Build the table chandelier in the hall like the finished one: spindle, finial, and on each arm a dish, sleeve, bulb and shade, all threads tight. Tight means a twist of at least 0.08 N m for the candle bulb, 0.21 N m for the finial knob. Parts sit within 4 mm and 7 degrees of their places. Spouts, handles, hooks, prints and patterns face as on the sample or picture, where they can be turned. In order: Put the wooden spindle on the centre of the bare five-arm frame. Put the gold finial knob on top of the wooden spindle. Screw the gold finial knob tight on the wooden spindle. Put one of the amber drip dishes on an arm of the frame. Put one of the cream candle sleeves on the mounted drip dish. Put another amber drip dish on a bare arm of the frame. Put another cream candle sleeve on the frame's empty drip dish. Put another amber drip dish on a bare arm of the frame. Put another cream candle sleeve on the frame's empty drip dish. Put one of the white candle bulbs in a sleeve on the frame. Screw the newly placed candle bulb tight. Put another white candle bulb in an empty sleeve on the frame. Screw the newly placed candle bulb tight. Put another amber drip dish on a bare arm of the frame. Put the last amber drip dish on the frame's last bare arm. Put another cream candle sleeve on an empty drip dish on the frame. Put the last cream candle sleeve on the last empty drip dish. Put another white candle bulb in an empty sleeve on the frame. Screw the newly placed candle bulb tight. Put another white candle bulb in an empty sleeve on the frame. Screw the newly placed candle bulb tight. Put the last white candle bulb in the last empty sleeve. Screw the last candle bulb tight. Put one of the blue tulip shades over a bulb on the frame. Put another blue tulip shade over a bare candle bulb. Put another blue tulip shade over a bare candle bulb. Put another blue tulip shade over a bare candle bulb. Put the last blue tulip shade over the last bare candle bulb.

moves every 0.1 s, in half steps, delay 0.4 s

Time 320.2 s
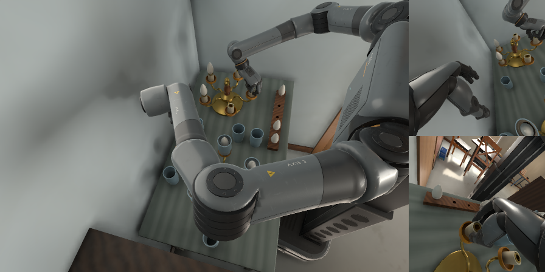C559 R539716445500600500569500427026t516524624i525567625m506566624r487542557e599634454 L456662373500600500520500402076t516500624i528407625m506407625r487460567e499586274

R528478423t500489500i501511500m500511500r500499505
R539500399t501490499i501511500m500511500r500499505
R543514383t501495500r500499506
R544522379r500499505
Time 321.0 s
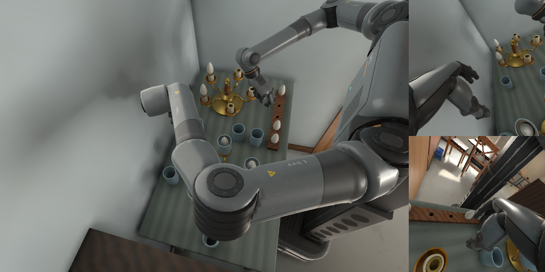C559 R550710416500600501569500427052t517511624i527581625m506580624r487540564e609633457 L456662373500600500520500402076t516500624i528407625m506407625r487460567e499586274

R527528428
R515526458
R507520481
R503514495
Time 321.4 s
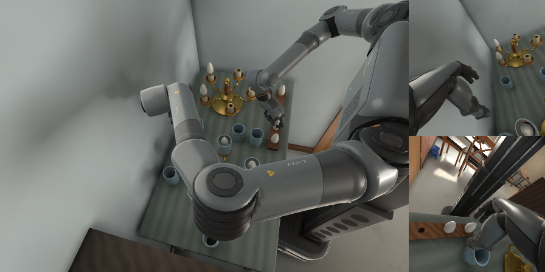C559 R560716390500600500569500427051t517513623i527581625m506580624r487540566e609641452 L456662373500600500520500402076t516500624i528407625m506407625r487460567e499586274

R501508498
hold
hold
hold
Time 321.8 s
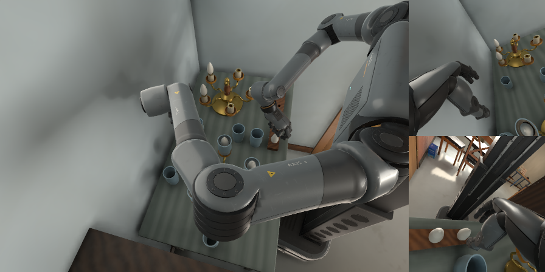C559 R561720386501600500569500427051t517513623i527581625m506580624r487540566e609644450 L456662373500600500520500402076t516500624i528407625m506407625r487460567e499586274

R499520502
R499542504501500502500
R501554504
R501558502
R500548500
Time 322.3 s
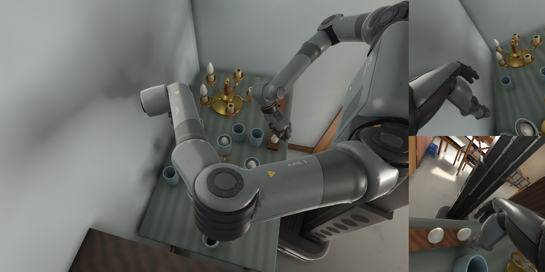C559 R561721385500600500569500427051t517513623i527581625m506580624r487540566e609645449 L456662373500600500520500402076t516500624i528407625m506407625r487460567e499586274

R502534499
R500520500
R500512500
R500506500
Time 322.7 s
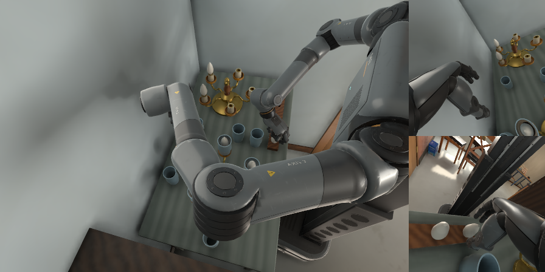C559 R561733386500600500569500427051t517513623i527581625m506580624r487540566e608649446 L456662373500600500520500402076t516500624i528407625m506407625r487460567e499586274

hold
hold
Rt500503500i500497500m500497500
Rt500508500i499492500m500492500
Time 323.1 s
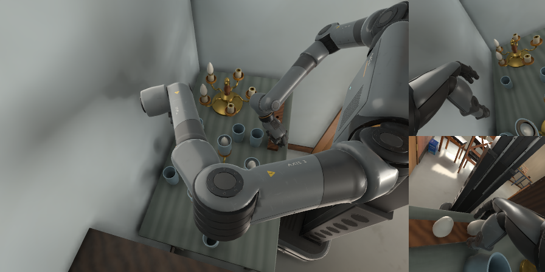C559 R561737386500600500569500427051t517513623i527581625m506580624r487540566e608651445 L456662373500600500520500402076t516500624i528407625m506407625r487460567e499586274

Rt500512500i499488500m500488500
Rt500511500i499487500m500488500
Rt500510500i499494500m500495500
Rt500497500i500499499m500498500
Rt501503499i500496499m500498499
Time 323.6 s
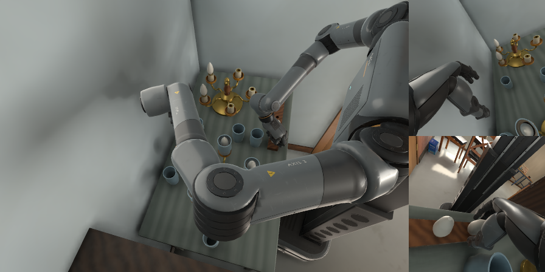C559 R561737386500600500569500427032t517522623i526571625m506570625r487540566e608651445 L456662373500600500520500402076t516500624i528407625m506407625r487460567e499586274

Rt501509497i499493498m500495498r500500497
R500496500t501515497i499492499m500494498
R500472500i499492498r500500497
R496442501t501514497i499491498m500494498r500500497
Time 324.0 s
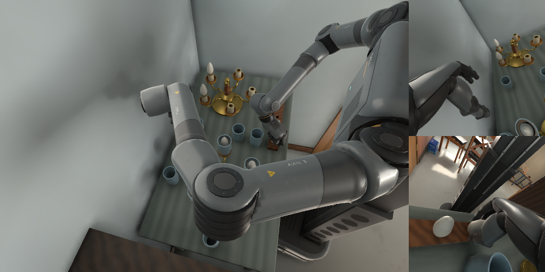C559 R561737386500600500569500427030t517522624i525568625m506567625r487540566e608651445 L456662373500600500520500402076t516500624i528407625m506407625r487460567e499586274

R488410508r500500497e496460530
R476390517r500500497
R456398529
R438422543t502514497r500501497
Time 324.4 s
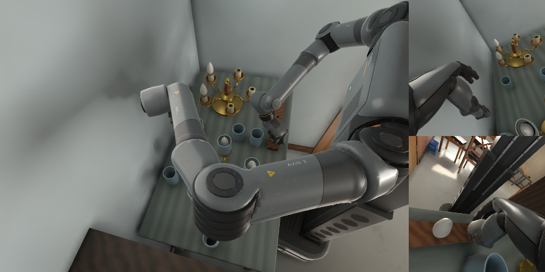C559 R561731386499600500569501427027t516524623i525568625m506566624r487540562e609648447 L456662373500600500520500402076t516500624i528407625m506407625r487460567e499586274

R415442558
R401456568
R397460574r500501499
R398460573
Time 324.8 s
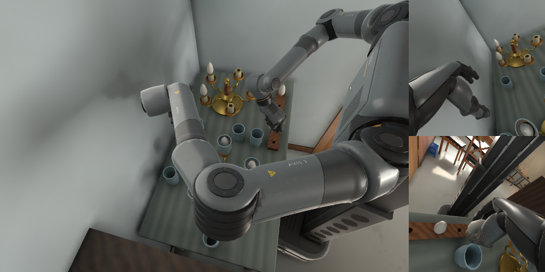C559 R550708394499600500569501427027t516524623i525567625m506566624r487541558e605639453 L456662373500600500520500402076t516500624i528407625m506407625r487460567e499586274

R400460571
R407466567500500500500
R424484553
R448504536
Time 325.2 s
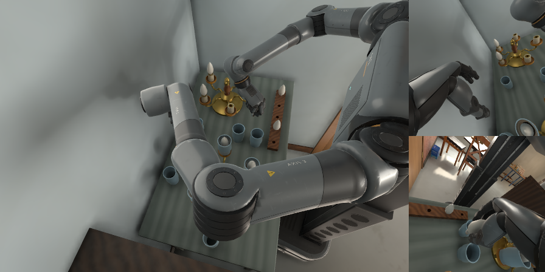C559 R527699410500600500569500427027t516524623i525567625m506566624r487542557e591634451 L456662373500600500520500402076t516500624i528407625m506407625r487460567e499586274

R473518520
R490522509
R501516502
R502510499
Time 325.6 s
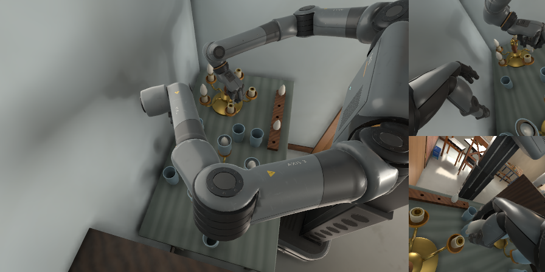C559 R512697420500600499569499427027t516524623i525567625m506566624r487542557e578631444 L456662373500600500520500402076t516500624i528407625m506407625r487460567e499586274

hold
hold
hold
R500506500502500501500
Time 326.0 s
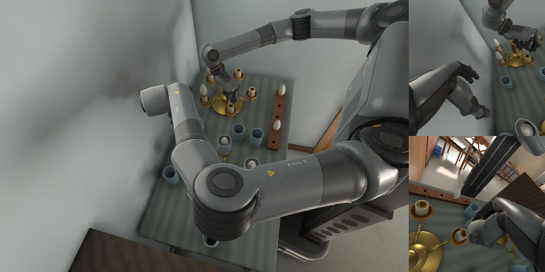C559 R511700421500600500569500427027t516524623i525567625m506566624r487542557e576632443 L456662373500600500520500402076t516500624i528407625m506407625r487460567e499586274

R501514502505500503500
R502514501504500501500
R502512499
R500516500
